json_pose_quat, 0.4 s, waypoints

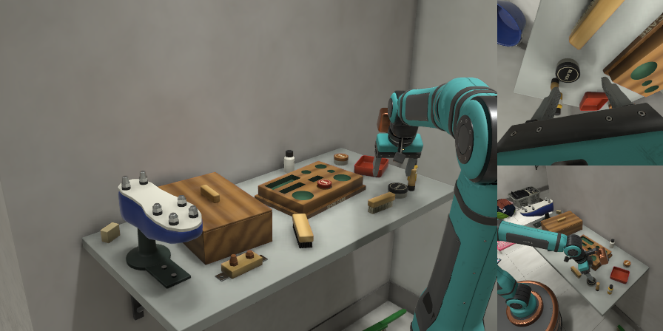R 480 -192 75, 37 -16 -91, 41 91 1, 78. Camera -588 659 640, 86 -34 -38, -38 -92 -2
{"arm": {"position": [0.480, -0.192, 0.075], "rotation": [0.204, 0.204, 0.957, -0.038], "gripper": 0.078}}

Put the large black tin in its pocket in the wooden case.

{"arm": {"position": [0.475, -0.215, 0.055], "rotation": [0.203, 0.230, 0.950, -0.049]}}
